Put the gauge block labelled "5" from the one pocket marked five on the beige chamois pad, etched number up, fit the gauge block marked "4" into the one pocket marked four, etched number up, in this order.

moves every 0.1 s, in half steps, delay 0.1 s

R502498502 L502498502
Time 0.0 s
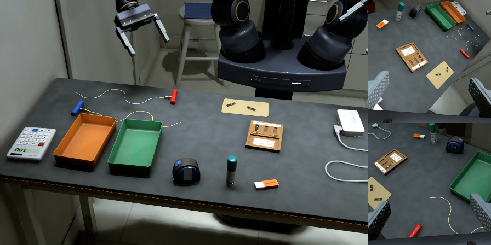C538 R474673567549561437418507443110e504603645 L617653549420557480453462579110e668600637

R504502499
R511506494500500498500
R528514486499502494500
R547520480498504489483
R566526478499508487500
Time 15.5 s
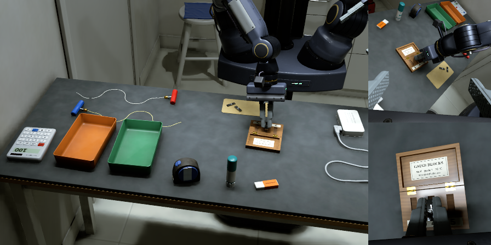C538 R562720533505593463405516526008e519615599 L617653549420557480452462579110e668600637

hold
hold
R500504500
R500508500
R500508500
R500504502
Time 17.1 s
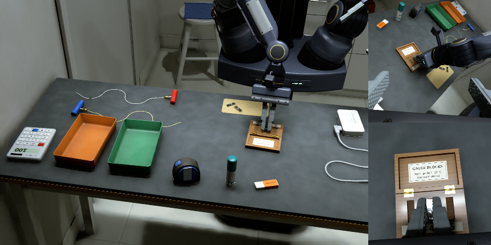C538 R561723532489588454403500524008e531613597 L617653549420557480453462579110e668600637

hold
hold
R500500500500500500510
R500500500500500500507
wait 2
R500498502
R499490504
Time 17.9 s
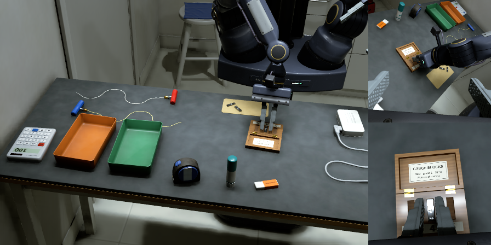C538 R561723532489588454403500524015e531613597 L617653549420557480452462579110e668600637

R499476506500500500530
R501454513
R504436521500500500540
R507420532500500500540
R509412541500500500540
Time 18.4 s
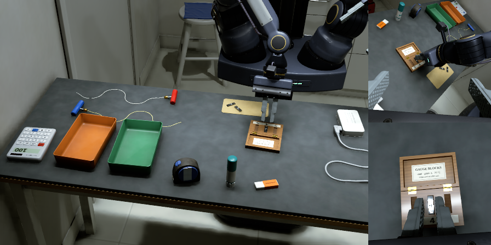C538 R562714534489588454403500524020e528609603 L617653549420557480453462579110e668600637

R509418543500500500540
R508430539500500500540
R506454528500500500540
R504474519500500500532
R502488511
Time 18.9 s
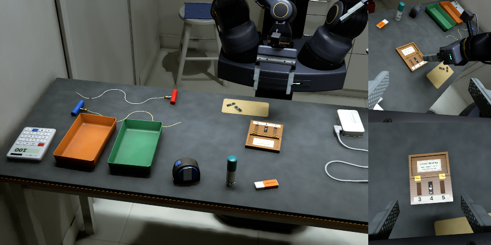C538 R564694544489588453403500524099e523602619 L617653549420557480453462579110e668600637

R499494504
hold
hold
hold
hold
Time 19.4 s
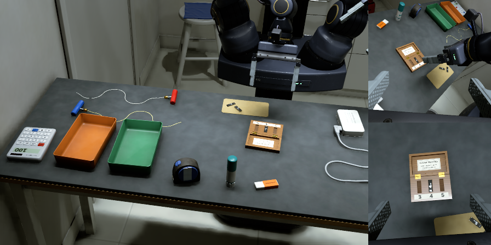C538 R564693545489588454403500524110e523602619 L617653549420557480453462579110e668600637

hold
hold
hold
hold
hold
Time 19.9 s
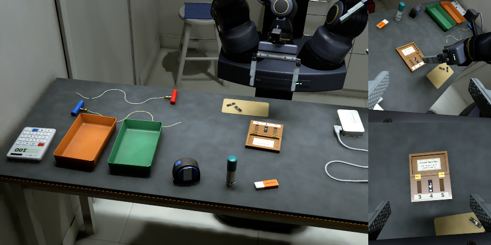C538 R564694545489588454403500524110e523602619 L617653549420557480452462579110e668600637

done
